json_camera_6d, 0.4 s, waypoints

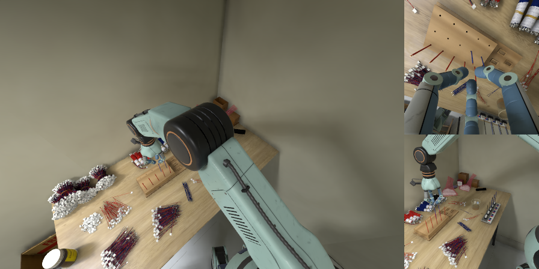R -227 128 731, 0 66 75, 76 -49 42, 14, tips 0 -15 147, 13 7 147, -13 7 146. Base. Camera 796, 0 -66 -76
{"arm": {"position": [-0.227, 0.128, 0.731], "rotation": [-0.647, -0.574, 0.502, 0.763, -0.490, 0.423], "gripper": 0.014, "thumb": [0.000, -0.015, 0.147], "index": [0.013, 0.007, 0.147], "middle": [-0.013, 0.007, 0.146]}, "base": [0.000, 0.000, 0.000]}

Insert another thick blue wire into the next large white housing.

{"arm": {"position": [-0.230, 0.154, 0.767], "rotation": [-0.651, -0.557, 0.515, 0.758, -0.508, 0.410], "gripper": 0.014, "thumb": [0.000, -0.015, 0.147], "index": [0.013, 0.007, 0.147], "middle": [-0.013, 0.007, 0.146]}, "base": [0.000, 0.000, 0.000]}
